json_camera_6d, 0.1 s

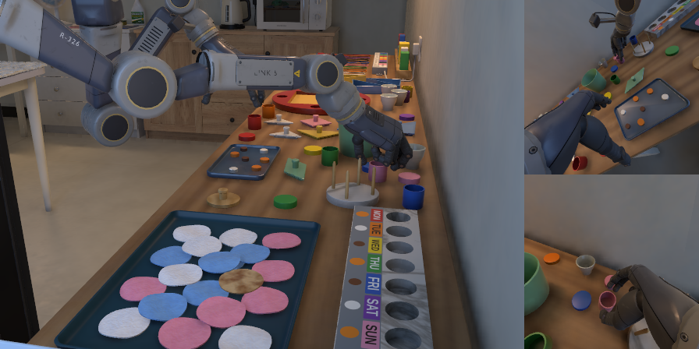R 227 -27 1059, 10 71 70, 98 7 -20, 44, tips 15 17 124, 23 76 125, 6 76 125, -10 40 66, -21 39 60. L -67 -163 1200, 0 94 35, -97 -7 21, 96, tips 15 12 123, 21 -106 124, 4 -106 125, -13 -107 122, -28 -104 102. Base. Camera 384, -1 -94 -35
{"right": {"position": [0.227, -0.027, 1.059], "rotation": [0.193, -0.700, 0.687, 0.977, 0.069, -0.204], "gripper": 0.044, "thumb": [0.015, 0.017, 0.124], "index": [0.023, 0.076, 0.125], "middle": [0.006, 0.076, 0.125], "ring": [-0.010, 0.040, 0.066], "little": [-0.021, 0.039, 0.060]}, "left": {"position": [-0.067, -0.163, 1.200], "rotation": [-0.223, 0.337, -0.914, -0.975, -0.073, 0.211], "gripper": 0.096, "thumb": [0.015, 0.012, 0.123], "index": [0.021, -0.106, 0.124], "middle": [0.004, -0.106, 0.125], "ring": [-0.013, -0.107, 0.122], "little": [-0.028, -0.104, 0.102]}, "base": [0.000, 0.000, 0.000]}

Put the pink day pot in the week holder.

{"right": {"position": [0.227, -0.019, 1.062], "rotation": [0.193, -0.701, 0.687, 0.976, 0.069, -0.205], "gripper": 0.035, "thumb": [0.015, 0.022, 0.124], "index": [0.023, 0.072, 0.125], "middle": [0.006, 0.072, 0.125], "ring": [-0.010, 0.040, 0.066], "little": [-0.021, 0.039, 0.059]}, "left": {"position": [-0.067, -0.163, 1.200], "rotation": [-0.224, 0.337, -0.915, -0.975, -0.073, 0.211], "gripper": 0.096, "thumb": [0.015, 0.012, 0.123], "index": [0.021, -0.106, 0.124], "middle": [0.004, -0.106, 0.125], "ring": [-0.013, -0.107, 0.122], "little": [-0.028, -0.104, 0.102]}, "base": [0.000, 0.000, 0.000]}
